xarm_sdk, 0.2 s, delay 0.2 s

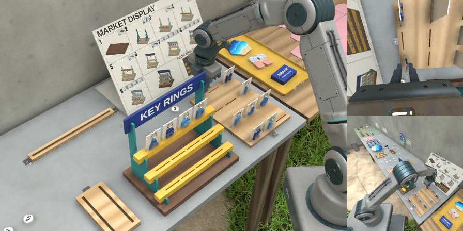R 383 -473 866, 3 -4 -100, -64 77 -5, 18. Base. Camera 516 672 1895, -2 -70 -71, -100 3 0
arm.set_servo_cartesian([383.1, -472.7, 866.1, -176.8, -0.1, -140.5])
arm.set_gripper_position(141)
base.move(0.0, 0.0, 0.0)

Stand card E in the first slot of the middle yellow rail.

arm.set_servo_cartesian([383.4, -472.1, 865.6, -176.8, -0.1, -140.5])
arm.set_gripper_position(2)
base.move(-0.1, 0.0, 0.0)
